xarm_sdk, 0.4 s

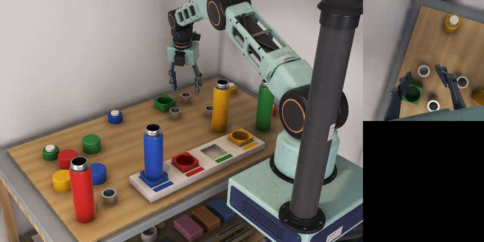R 712 -203 75, 11 -18 -98, -84 -55 1, 75. Base. Camera -491 762 864, 67 -53 -52, -61 -79 1
arm.set_servo_cartesian([711.6, -202.9, 75.2, 179.7, -12.3, -56.6])
arm.set_gripper_position(461)
base.move(0.0, 0.0, 0.0)

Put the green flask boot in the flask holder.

arm.set_servo_cartesian([715.9, -160.4, 92.3, 178.3, -7.7, -24.6])
base.move(-0.1, 0.0, 0.0)
